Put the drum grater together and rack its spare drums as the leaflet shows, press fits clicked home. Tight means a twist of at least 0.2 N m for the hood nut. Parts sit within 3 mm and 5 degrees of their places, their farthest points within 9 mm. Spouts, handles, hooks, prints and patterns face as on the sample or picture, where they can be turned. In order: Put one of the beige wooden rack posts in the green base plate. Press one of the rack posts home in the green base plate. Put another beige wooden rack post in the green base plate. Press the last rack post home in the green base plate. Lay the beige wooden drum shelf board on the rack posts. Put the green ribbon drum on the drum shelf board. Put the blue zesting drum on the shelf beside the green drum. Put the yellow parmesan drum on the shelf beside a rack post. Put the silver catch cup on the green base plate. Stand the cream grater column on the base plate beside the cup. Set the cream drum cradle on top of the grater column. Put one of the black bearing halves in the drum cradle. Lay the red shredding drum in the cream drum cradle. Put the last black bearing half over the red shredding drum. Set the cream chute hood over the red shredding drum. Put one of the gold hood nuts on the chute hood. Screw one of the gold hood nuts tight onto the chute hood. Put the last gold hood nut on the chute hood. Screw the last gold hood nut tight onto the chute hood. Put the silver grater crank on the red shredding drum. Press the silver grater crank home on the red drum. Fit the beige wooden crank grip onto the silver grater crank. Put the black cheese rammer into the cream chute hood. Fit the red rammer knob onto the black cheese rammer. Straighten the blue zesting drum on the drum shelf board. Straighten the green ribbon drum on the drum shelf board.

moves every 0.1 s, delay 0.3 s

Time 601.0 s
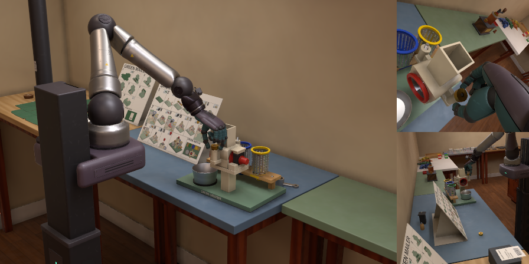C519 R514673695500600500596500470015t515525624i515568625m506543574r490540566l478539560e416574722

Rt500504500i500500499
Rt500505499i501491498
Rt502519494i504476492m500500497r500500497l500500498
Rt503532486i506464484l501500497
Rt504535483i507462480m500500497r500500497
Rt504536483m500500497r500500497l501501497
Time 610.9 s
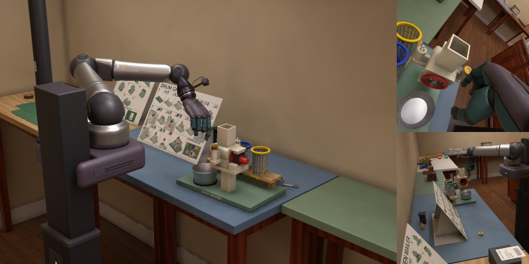C519 R500670716501600499566499425028t515517624i515577625m507543574r490540566l479540559e389612733

R469510542501475500500e468497477
R470510541500474500500e473496478
R469510542500474500500e474496478
R470511541500474500500e478495480
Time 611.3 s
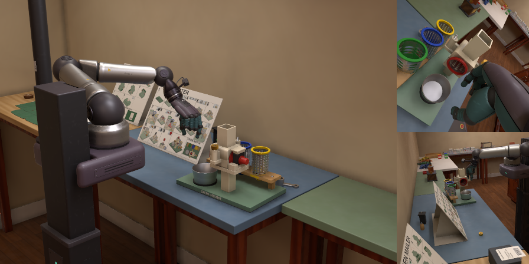C519 R490673730501600500585499447028t515517624i515577625m507543574r490540566l479540559e377612725

R469510542501474500500e481494481
R470510542501475500500e484493483
R470510542501475500500e488492485
R470511541500475500500e491492488
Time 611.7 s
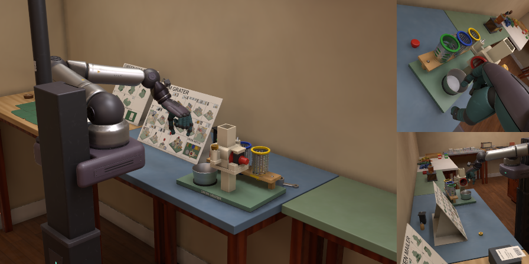C519 R480677744501600500597499474028t515517624i515577625m507543574r490540566l479540559e370610719

R470511542500474500500e494491490
R469510542500474500500e496490492
R469510542500474501500e498489494
R470510541501475501500
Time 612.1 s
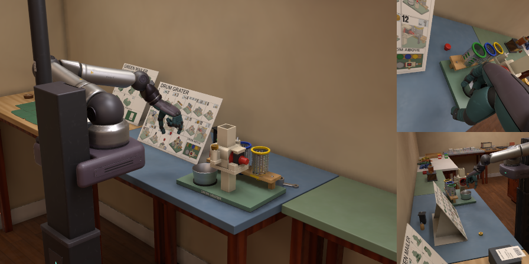C519 R471681758501600500600499503028t515517624i515577625m507543574r490540566l479540559e366608715

R470510541501475500500
R470510542501475500500
R470510542500474500500
R470510542500474500500e514485507
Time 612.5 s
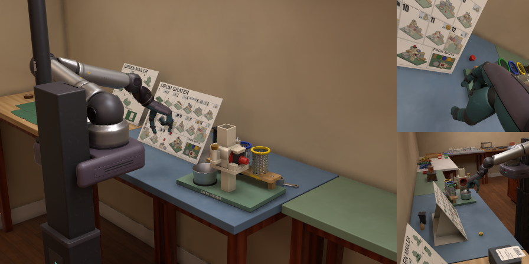C519 R461684772500600500595500531028t515517624i515577625m507543574r490540566l479540559e366604713

R470510542501474500500e516487509
R470510541501474500500
R470510542501475500500
R471510541501475500500
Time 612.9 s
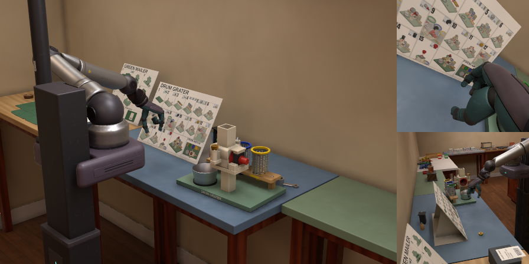C519 R451688787501600500582500558028t515517624i515577625m507543574r490540566l479540559e371599715

R470509542501475501500
R470509542501474501500e530492518
R470509542500474500500e530497519
R470510542500474500500e530502520
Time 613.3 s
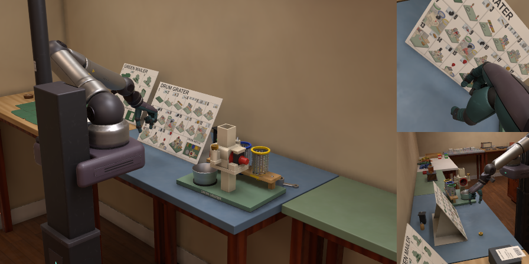C519 R441692801501600500562499578028t515517624i515577625m507543574r490540566l479540559e378594719

R470510541500474500500e530506521
R470510541501475501500e529511521
R471510540501475501500e527516521
R472512538501475501500
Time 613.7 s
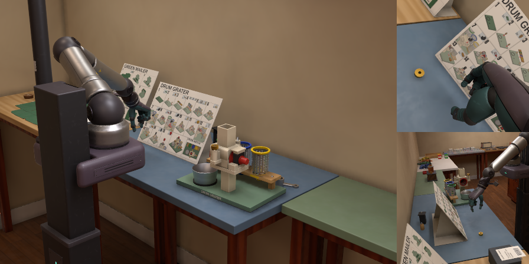C519 R431695815501600500537500593028t515517624i515577625m507543574r490540566l479540559e388594726

R476516532501476500500
R482521524501478500500
R488525515500482500500
R494527507500486501500
